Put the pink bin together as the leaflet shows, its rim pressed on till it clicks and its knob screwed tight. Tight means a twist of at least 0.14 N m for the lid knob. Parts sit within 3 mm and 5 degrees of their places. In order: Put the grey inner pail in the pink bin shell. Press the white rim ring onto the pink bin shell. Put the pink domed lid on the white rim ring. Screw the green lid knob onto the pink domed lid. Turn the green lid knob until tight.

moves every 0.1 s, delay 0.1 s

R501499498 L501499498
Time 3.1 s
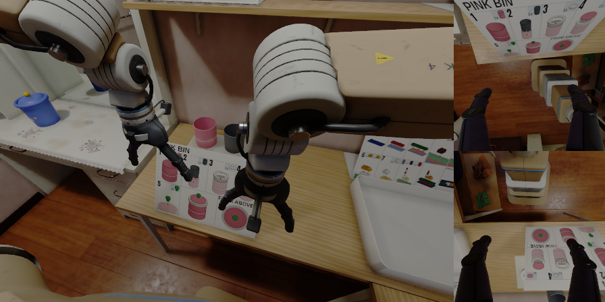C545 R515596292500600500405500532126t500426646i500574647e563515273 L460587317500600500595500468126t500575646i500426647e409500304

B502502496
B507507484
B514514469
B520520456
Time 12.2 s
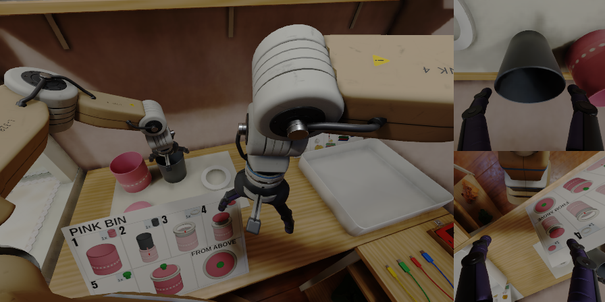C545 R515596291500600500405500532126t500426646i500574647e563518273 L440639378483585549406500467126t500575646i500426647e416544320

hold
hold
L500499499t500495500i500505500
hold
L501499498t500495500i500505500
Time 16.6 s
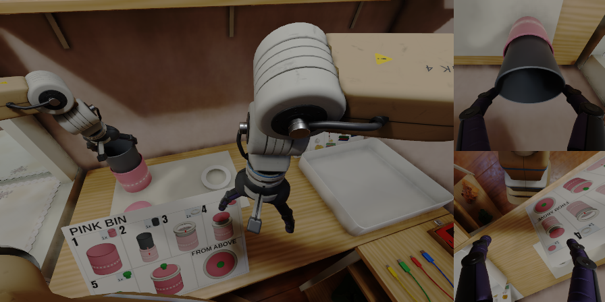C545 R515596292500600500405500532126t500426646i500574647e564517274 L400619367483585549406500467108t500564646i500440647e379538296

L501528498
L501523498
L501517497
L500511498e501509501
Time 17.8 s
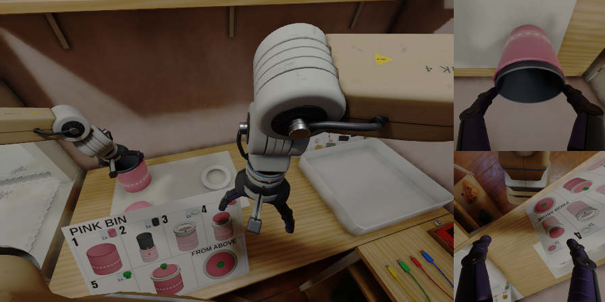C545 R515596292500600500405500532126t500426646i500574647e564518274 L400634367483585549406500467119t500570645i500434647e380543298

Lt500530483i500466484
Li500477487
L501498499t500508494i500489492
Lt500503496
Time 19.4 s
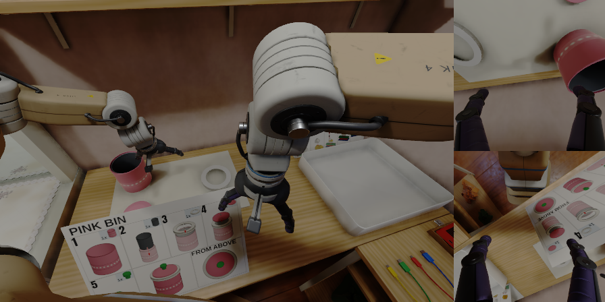C545 R515596291500600500405500532126t500426646i500574647e563517273 L443632368497589546400500495126t500581642i500423644e403542316

L560521501495522500500
L558522501495522500500
L557524500495521500500
L555524501496519501500
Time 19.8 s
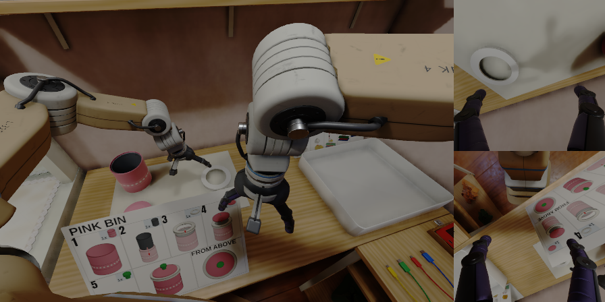C545 R515596291500600500405500532126t500426646i500574647e563517273 L469643369510592537404500526126t500583641i500418642e421548321

L550524501497516501500
L541522500498512501500
L527517499499507500500
L515510499500504500500
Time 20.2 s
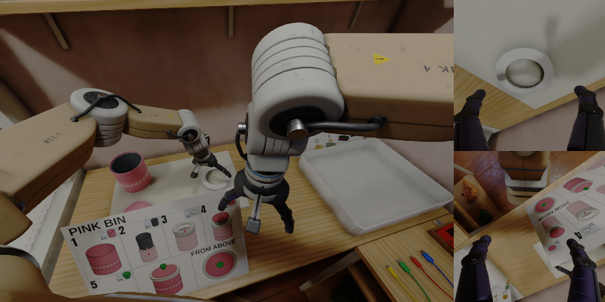C545 R515596291500600500405500532126t500426646i500574647e563517273 L486653370515594531410500544126t500583641i500418642e438556321

L506503499
hold
hold
hold
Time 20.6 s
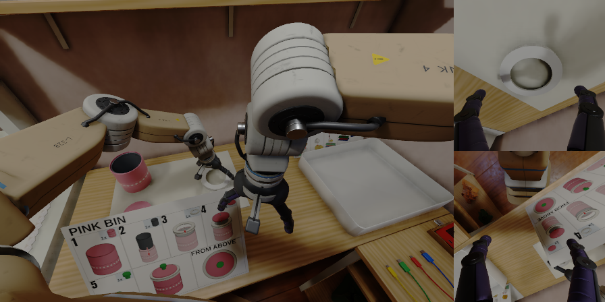C545 R515596291500600500405500532126t500426646i500574647e563517273 L488654370515594531411500545126t500583641i500418642e440557321

hold
hold
L499498499
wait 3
L501506500
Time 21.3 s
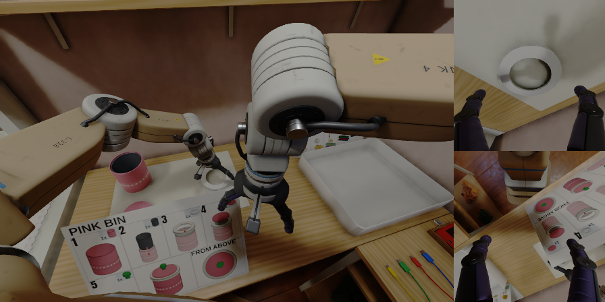C545 R515596291500600500405500532126t500426646i500574647e563517273 L487654370515594531411500545126t500583641i500418642e440557321

L501513502
L501517502
L500516500
L500515499
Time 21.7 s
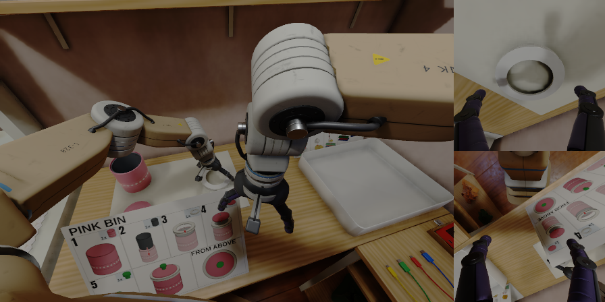C545 R515596291500600500405500532126t500426646i500574647e563517273 L487660371515594531411500545126t500583641i500418642e444562319

L500513498
L500507498
hold
hold
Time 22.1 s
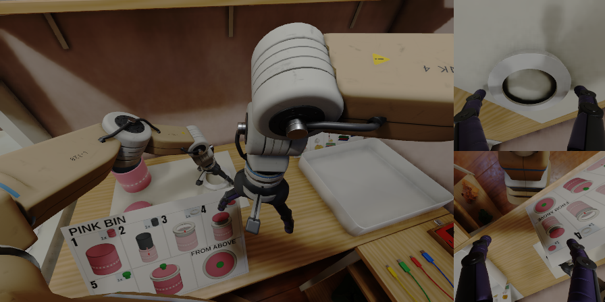C545 R515596291500600500405500532126t500426646i500574647e563517273 L488665371515594531411500545126t500583641i500418642e445566318

hold
Lt500494504i500504503
L500499498
Lt500495503i500505503
Lt500497502i500506503
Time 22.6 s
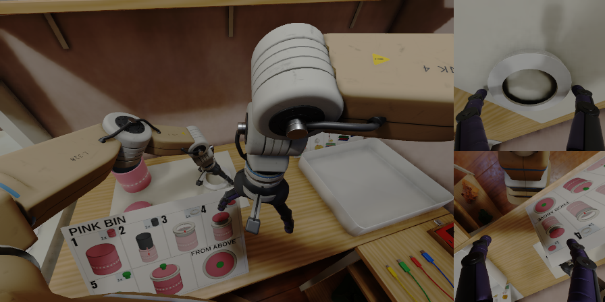C545 R515596291500600500405500532126t500426646i500574647e563517273 L487666371515594531411500545126t500578644i500421644e445566318

Lt500497501i500506502
Lt500497501i500505502
Lt500496501
Lt500495502i500512504
Lt500478506i500538506
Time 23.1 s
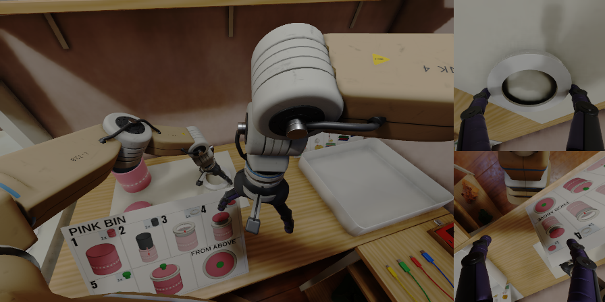C545 R515596291500600500405500532126t500426646i500574647e563517273 L488666371515594531411500545126t500574646i500430647e445566318

Lt500461506i500563501
Lt500454504i500569496
Lt500453504i500569494
L500497499
L500496498
L500494498
L500490498e501492503
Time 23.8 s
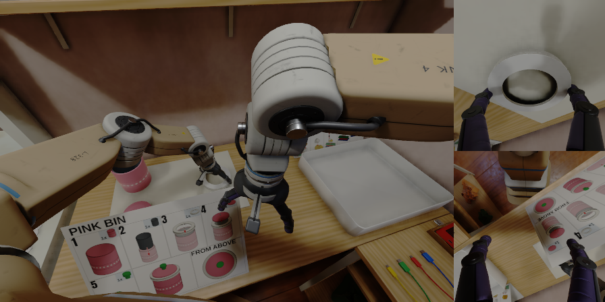C545 R515596291500600500405500532126t500426646i500574647e563517273 L487665371515594531411500545126t500573646i500430647e445565318

L499480498
L495470498
L484462498
L474456498
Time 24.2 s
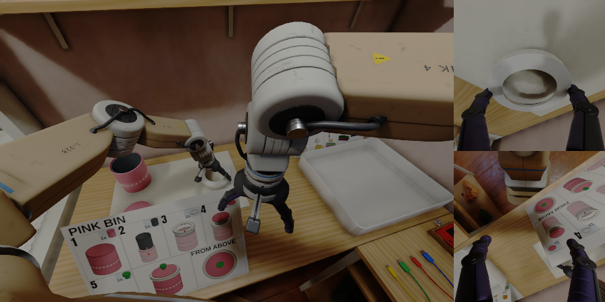C545 R515596291500600500405500532126t500426646i500574647e563517273 L486656371515594531411500545126t500573646i500430647e437555322

L463458498
L455462497
L450466497
L447470497e454477489
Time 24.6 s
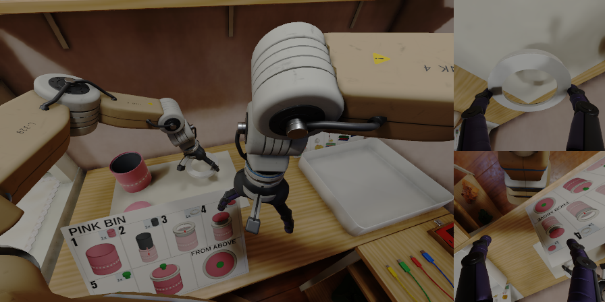C545 R515596291500600500405500532126t500426646i500574647e563517273 L469639371515594532411500545126t500573646i500430647e417544321

L446475496
L444477496
L442482496
L441484497
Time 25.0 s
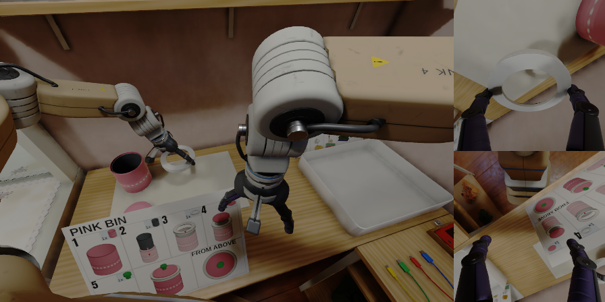C545 R515597291500600500405500532126t500426646i500574647e563518274 L445630370516594531411500545126t500573646i500430647e397538312

L442487497
L443490497
L443494496
L444499496
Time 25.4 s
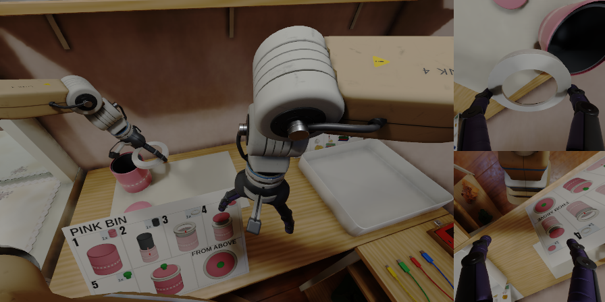C545 R515596292500600500405500532126t500426646i500574647e564518274 L420625369516594531411500545126t500573646i500430647e383538301

L454504497
L464509497
L479510498
L490509498
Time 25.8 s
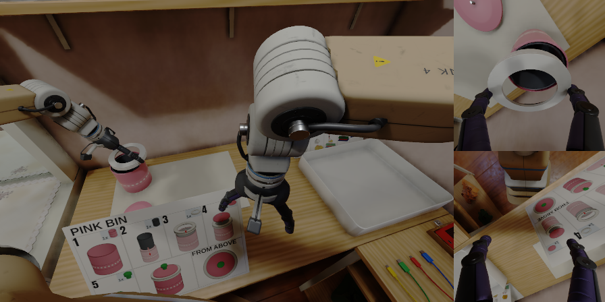C545 R515596292500600500405500532126t500426646i500574647e564518274 L402629368516594531411500545126t500573646i500430647e379541297

L497504499
hold
L501498498
hold
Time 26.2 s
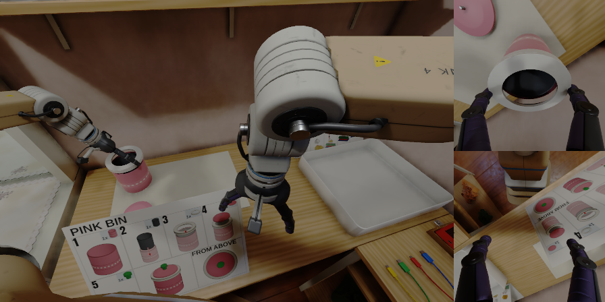C545 R515597292500600500405500532126t500426646i500574647e564518274 L400631368515594531411500545126t500573646i500430647e379541297

hold
hold
hold
L502498499
hold
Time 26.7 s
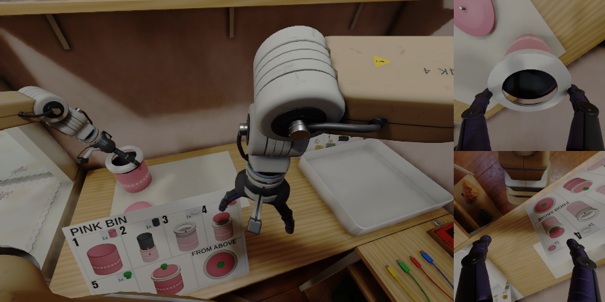C545 R515596292500600500405500532126t500426646i500574647e564518274 L400631368515594531411500545126t500573646i500430647e379541297

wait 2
L501499498
L501501497
L501502497
L501503498
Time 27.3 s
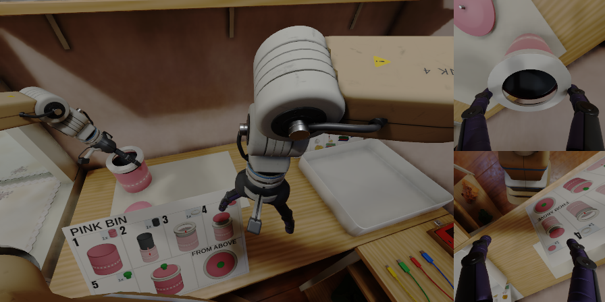C545 R515596292500600500405500532126t500426646i500574647e564518274 L400632368515594531411500545126t500573646i500430647e379542297

L501504498
L501504498
L500503498
L501504498
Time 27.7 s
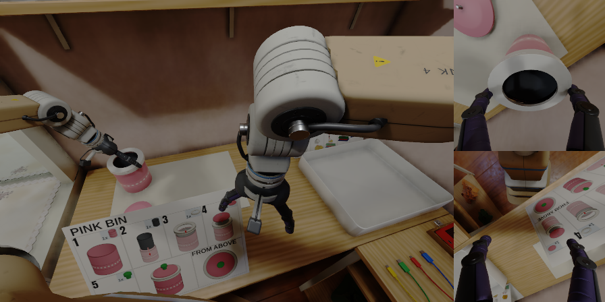C545 R515596292500600500405500532126t500426646i500574647e564518274 L400634368515594531411500545126t500573646i500431647e380542297

L501504498
L501503499
L501502499
L501502498
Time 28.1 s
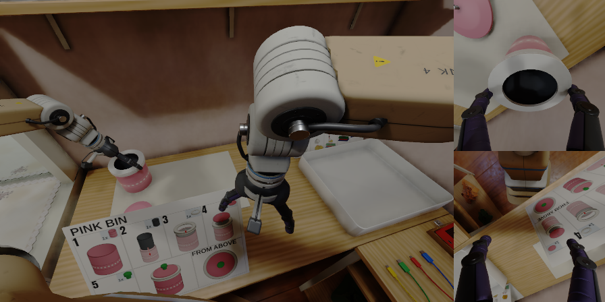C545 R515596292500600500405500532126t500426646i500574647e564518274 L400636368515594531411500545126t500573646i500431647e380543298

L501503499
L500504499
L501505498
L501507498
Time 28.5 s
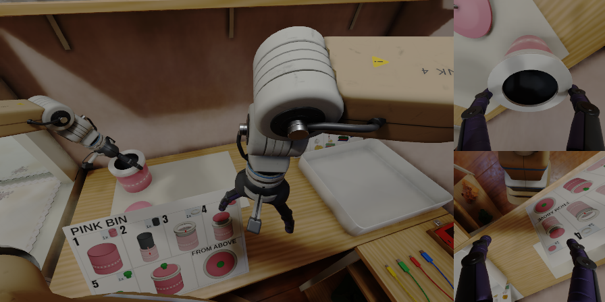C545 R515597292500600500405500532126t500426646i500574647e564518274 L400637368515594531411499545126t500573646i500431647e380543299

L501508498
L500509498
L500499499500500500500
L501497499499500500500
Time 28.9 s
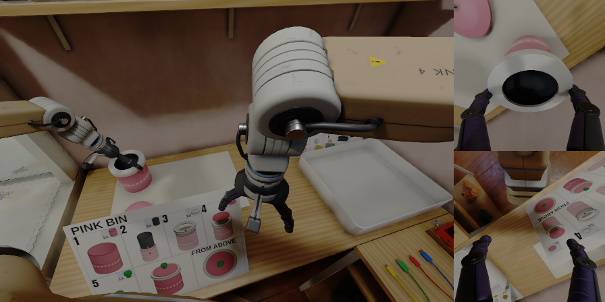C545 R515597292500600500405500532126t500426646i500574647e563518275 L400637369515594532411499545126t500574646i500431647e380544299

hold
hold
hold
hold
